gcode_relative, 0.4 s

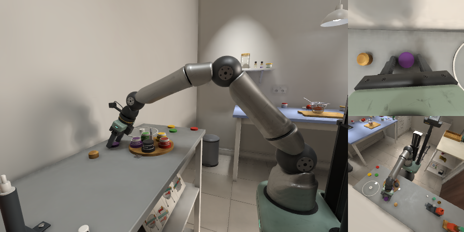R 744 94 17, 53 7 -85, 13 -99 0, 59. Base. Camera 228 657 288, 36 -91 -21, -93 -37 -1

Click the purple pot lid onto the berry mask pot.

G91 G1 X-0.7 Y-0.2 Z3.8 A0.0 B0.0 C0.0 S33.3
